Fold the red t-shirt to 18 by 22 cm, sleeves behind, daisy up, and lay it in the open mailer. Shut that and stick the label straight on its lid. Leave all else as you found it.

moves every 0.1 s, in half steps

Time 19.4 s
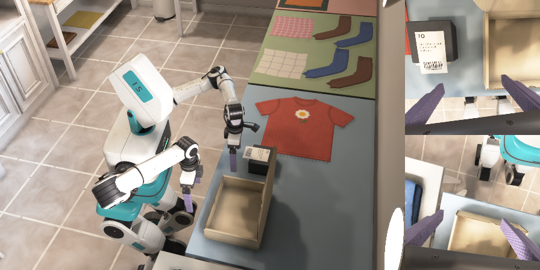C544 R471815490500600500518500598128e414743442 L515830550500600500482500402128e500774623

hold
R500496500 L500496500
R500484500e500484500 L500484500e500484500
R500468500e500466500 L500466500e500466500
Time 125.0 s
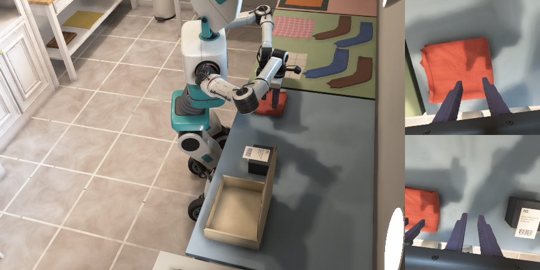C544 R563815617499600501470500405023e525753555 L559843669501600506471506404044e561765741

R475492459 L502514468
R478494461500500500500 L500514476
R478494465 L501514482500500500500
R480496467 L501514484502500500500
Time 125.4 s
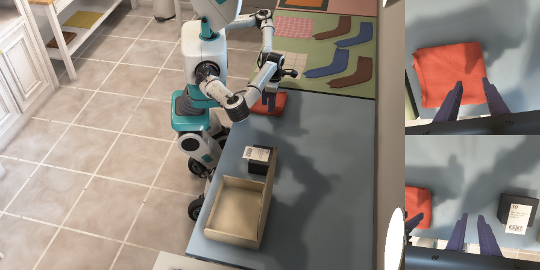C544 R559814610499600501469501405023e517758549 L559845665502600507471507404044e561767734

R482496471498500500500 L501514486502500498500
R484496475498502498497 L501514488
R485498479 L501514490
R485500481 L501514492502500500500
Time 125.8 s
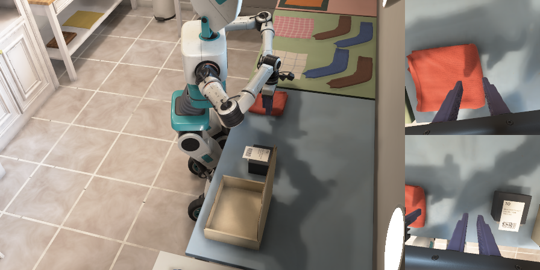C544 R555813604500600500469500405020e510761546 L559849662503600508472509405044e561769730

R487500481 L500514494
R489498483 L500512494
R489498487 L502510496
R491500489 L500510496
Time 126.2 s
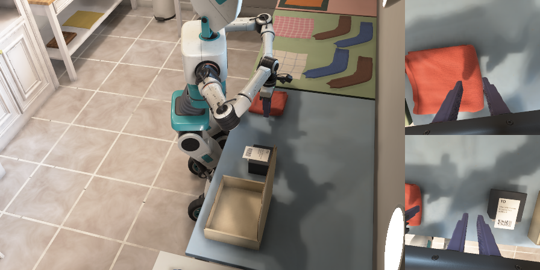C544 R552813600500600500469500405020e506764544 L559852661502600509471510405044e561770728

R491500489 L500510498502500500500
R491500491 L500508498
R496500494
hold
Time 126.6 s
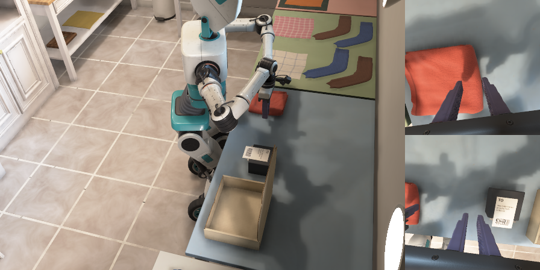C544 R551813599500600500469500405020e504766544 L559853660502599510471510405044e561771727

hold
hold
L500502500
L500506500500500498500
L500510500502500498500
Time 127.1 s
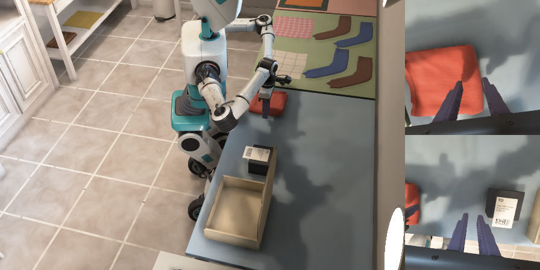C544 R551813599500600500469500405020e504766544 L559854660503599510472511405044e561771727

L500512498
L500514498502500500500
L500516498504500500500
L500518498504500498500
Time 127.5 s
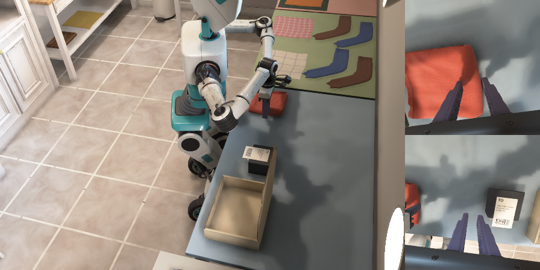C544 R551813599500600500469500405020e504766544 L559857660504599513472513405044e560773724

L500520500504500498500
L500520500504500500500
L500518498504500500500
L498514498
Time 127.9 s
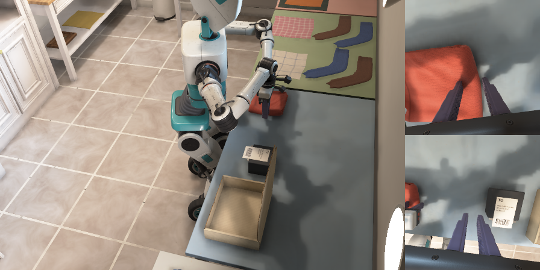C544 R551813599500600500469500405020e504766544 L559861660504599516472516405044e560775722

L500512500502500498500
L500510500
L500506498
hold
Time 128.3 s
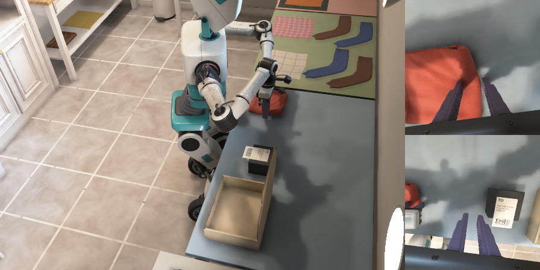C544 R551813599500600500469500405020e504766544 L559863659505598517472517406044e560776720

L500502500
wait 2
L500500502502500500494
hold
L500500502504500500500
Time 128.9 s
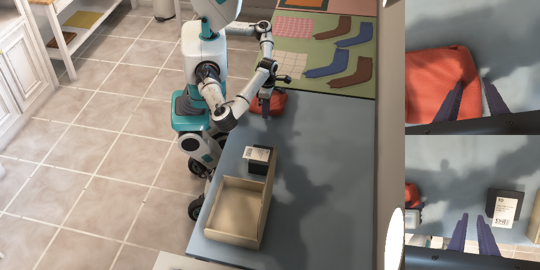C544 R551813599500600500469500405020e504766544 L559863660505598518472518406044e560776720

L502500504
L502500506504500498500
L502500504504500498492
L500500502
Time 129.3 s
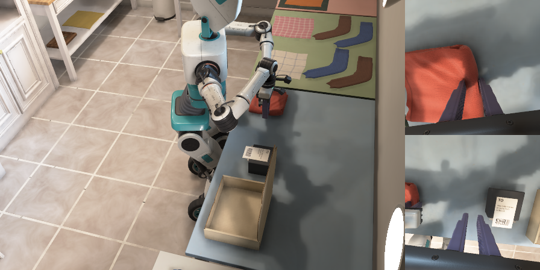C544 R551813599500600500469500405020e504766544 L560863661506598521472522406030e559775719

L500502502502500500495
L500502504504500500500
L500500504504500498500
L500500504504500498500
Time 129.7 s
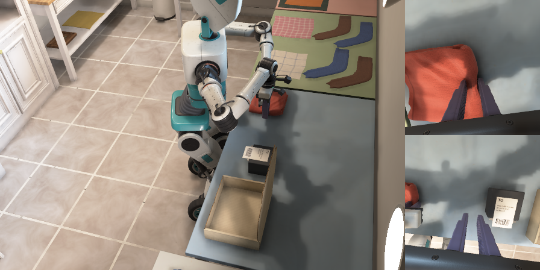C544 R551813599500600500469500405020e504766544 L560863661507597523472524407025e559775718

L502500504504500500494
L502500504
hold
L502500504
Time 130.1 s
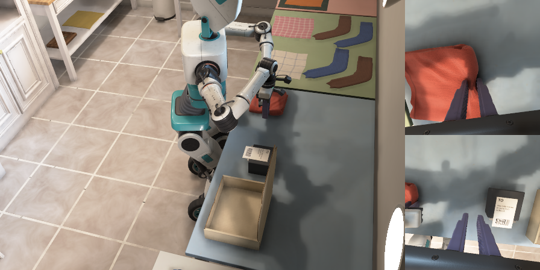C544 R551813599500600500469500405020e504766544 L560863662507597524472525407019e559775717

L502498504500500500493
hold
L500500502
L500500504
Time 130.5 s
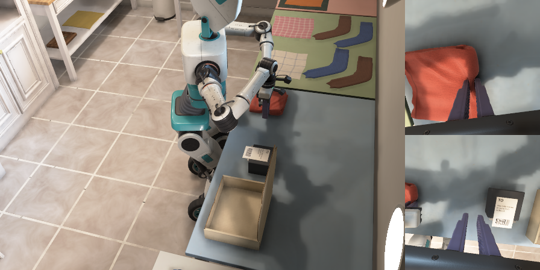C544 R551813599500600500469500405020e504766544 L560863663507597525472525407012e559775718

L502500504500500500494
L502500504500500500494
L500500504
L500500504
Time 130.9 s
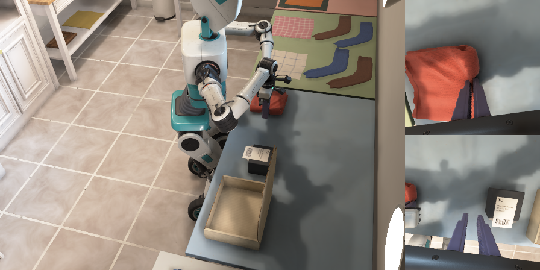C544 R551813599500600500469500405020e504766544 L560862663507597524472525407005e559775718

hold
L500500502
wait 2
L502498502
L502494502
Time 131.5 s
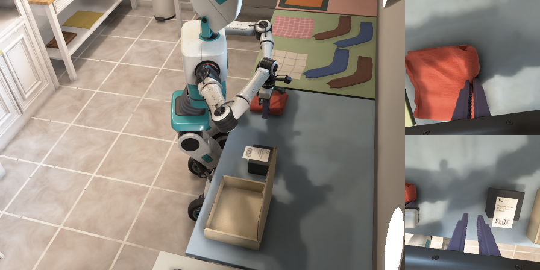C544 R551813599500600500469500405020e504766544 L560862664507597525472525407005e559774719

L502490504
L500488504
L500486504498500500500
L500486502
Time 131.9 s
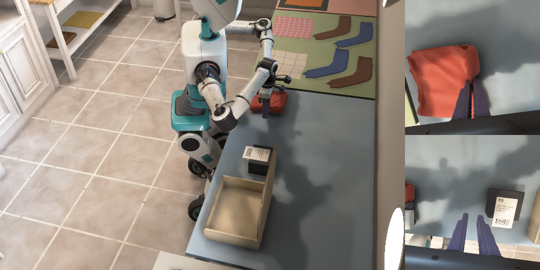C544 R551813599500600500469500405020e504766544 L561859665507597524472525407005e560773721

L502484502498500500500
L502480504
L500476504498500500500
L500474504498500502500
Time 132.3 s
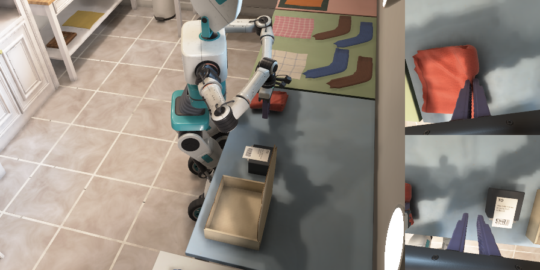C544 R551813599500600500469500405020e504766544 L561854665507597522472523407005e560770723

L500472504498500502500
L500468502
L500464500496500500500
L500458500494500502500
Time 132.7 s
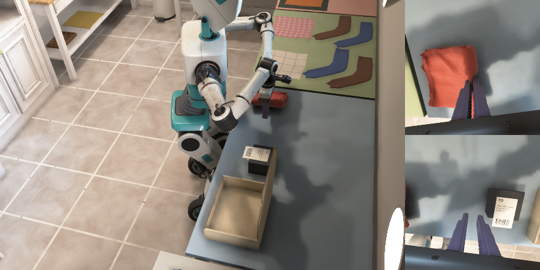C544 R551813599500600500469500405020e504766544 L561848666506598520472521406005e560767726

L500454498494500502500
L498450496492500502500
L498444492490500503500
L498440492490500505500
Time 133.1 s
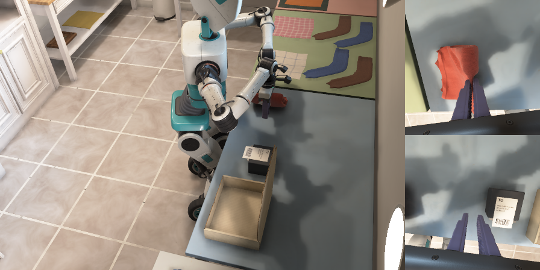C544 R551813599500600500469500405020e504766544 L561835665504599513472513405005e560762730

L498440492492500504500
L498440492492500502500
L497442490490500503500
L497446490490500503500
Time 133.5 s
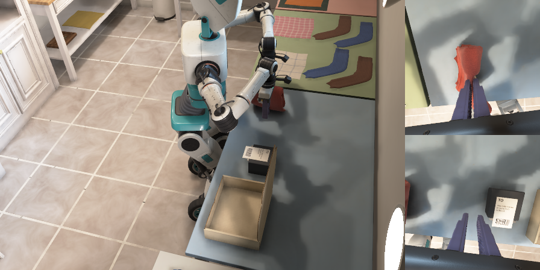C544 R551813599500600500469500405020e504766544 L560822663502600506471506404005e560757733

L497450490490500505500
L497454488490500505500
L495458486490500503500
L495462486490500503500
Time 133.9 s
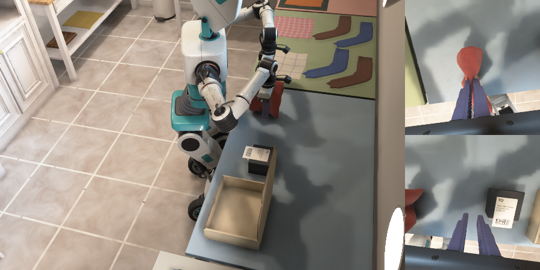C544 R551813599500600500469500405020e504766544 L559813660500600499471499404005e559754736

L495466488492500502500
L497470488492500502500
L497474488492500502500
L497478490492500502500
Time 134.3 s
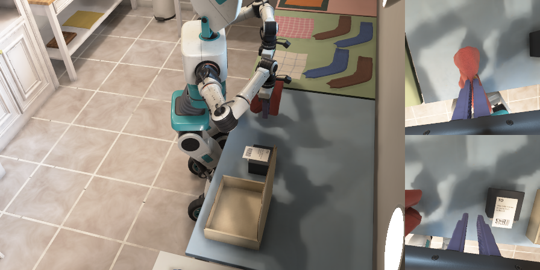C544 R551813599500600500469500405020e504766544 L559806658498600492471492405005e558752736

L497480490494500502500
L497482490496500502500
L497484490496500502500
L498486492496500500500
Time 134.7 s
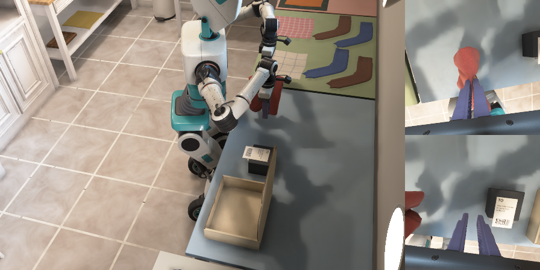C544 R551813599500600500469500405020e504766544 L558802655496599489471488405005e558751736

L498488494496500500500
L498488494496500500500
hold
hold
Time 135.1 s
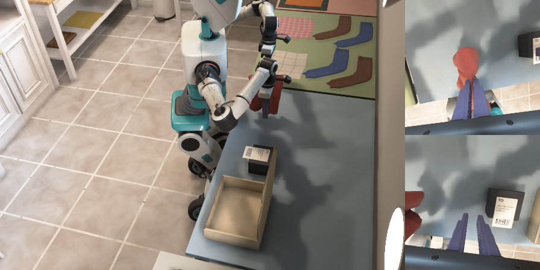C544 R551813599500600500469500405020e504766544 L558800655496599487471486405005e558751736

hold
hold
hold
hold
